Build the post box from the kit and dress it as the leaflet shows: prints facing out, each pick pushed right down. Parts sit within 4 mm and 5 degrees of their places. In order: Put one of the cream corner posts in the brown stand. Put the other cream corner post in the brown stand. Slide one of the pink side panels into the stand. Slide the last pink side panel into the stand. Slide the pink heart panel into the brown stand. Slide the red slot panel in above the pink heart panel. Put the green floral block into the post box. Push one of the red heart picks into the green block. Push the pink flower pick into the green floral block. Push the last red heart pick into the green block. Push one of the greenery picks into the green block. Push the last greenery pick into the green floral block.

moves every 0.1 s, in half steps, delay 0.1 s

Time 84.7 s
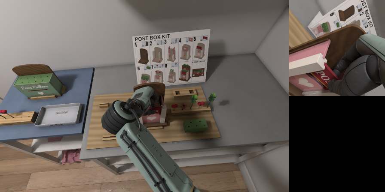C554 R501631330545589508502490600001t520542648i522570650m508554576r487552567e534590230

R500482500m500496507r500496508
R502466499t499498500i499502500m500500506r500497508
R503460497500494500500t500495500i499505500m500500504r500499506
R508464494500486500500t500492500i499508500m500500503r500500505
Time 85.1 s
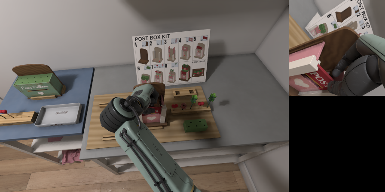C554 R501625330545589508501490600003t519540648i521572650m508552583r487548576e534590231

R520474483497478500500t500490500i499510500m500500503
R531480477497470500500t500489500i499511500m500500503
R534488475499464498500t500488500i499511500m500500503
R534494475499464498500t500488500i499512500m500500503
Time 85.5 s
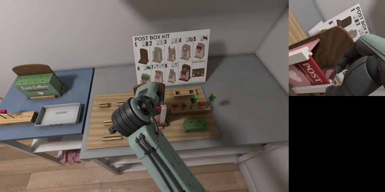C554 R506620327543589516482492598020t519528648i520584650m508552586r487548580e540592224

R533500478499464498500t500488500i499512500m500500503
R532502479499464498500t500488500i500511500
R532504479499464498500t500488500i500511500
R532504482499464498500t500489500i500511500
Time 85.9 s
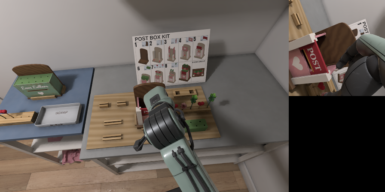C554 R513620322538589526455493589042t519514649i519598650m508552590r487548580e549593212

R533506483500464497500t500489500i500511500
R531508484499462496500t500489500i500511500
R533510486497462497500t500488500i500511500
R532510489499464498500t500488500i500509500
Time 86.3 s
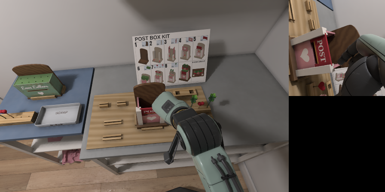C554 R519621319531588536431495573063t519500649i519613650m508552590r487548580e553592202

R532510489500464497500t500489499i500510498
R532508492500464497500
R533510493499464498500
R535512495500464497500
